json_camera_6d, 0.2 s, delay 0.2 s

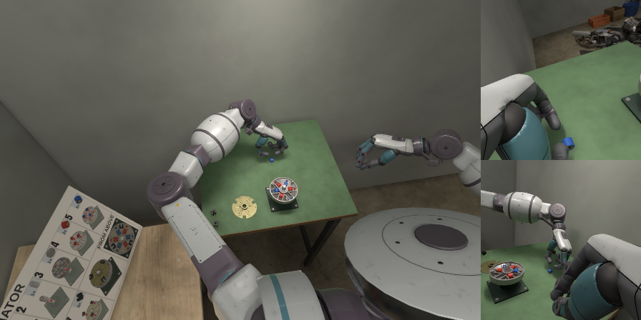R 434 15 1026, -48 62 62, -70 -70 16, 0, tips 20 51 152, 30 65 155, 5 64 154. L 134 -20 1240, 5 80 60, -98 16 -14, 11, tips 24 -36 134, 26 -80 135, 9 -54 92. Base. Camera 1029, 0 -58 -81
{"right": {"position": [0.434, 0.015, 1.026], "rotation": [-0.527, 0.355, -0.772, -0.698, -0.699, 0.156], "gripper": 0.000, "thumb": [0.020, 0.051, 0.152], "index": [0.030, 0.065, 0.155], "middle": [0.005, 0.064, 0.154]}, "left": {"position": [0.134, -0.020, 1.240], "rotation": [0.208, 0.580, -0.788, -0.977, 0.162, -0.139], "gripper": 0.011, "thumb": [0.024, -0.036, 0.134], "index": [0.026, -0.080, 0.135], "middle": [0.009, -0.054, 0.092]}, "base": [0.000, 0.000, 0.000]}

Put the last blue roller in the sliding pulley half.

{"right": {"position": [0.434, 0.015, 1.026], "rotation": [-0.527, 0.355, -0.772, -0.698, -0.699, 0.156], "gripper": 0.000, "thumb": [0.021, 0.054, 0.152], "index": [0.030, 0.062, 0.154], "middle": [0.006, 0.063, 0.154]}, "left": {"position": [0.136, -0.005, 1.250], "rotation": [0.258, 0.569, -0.781, -0.964, 0.204, -0.170], "gripper": 0.009, "thumb": [0.024, -0.038, 0.133], "index": [0.026, -0.080, 0.135], "middle": [0.009, -0.054, 0.093]}, "base": [0.000, 0.000, 0.000]}
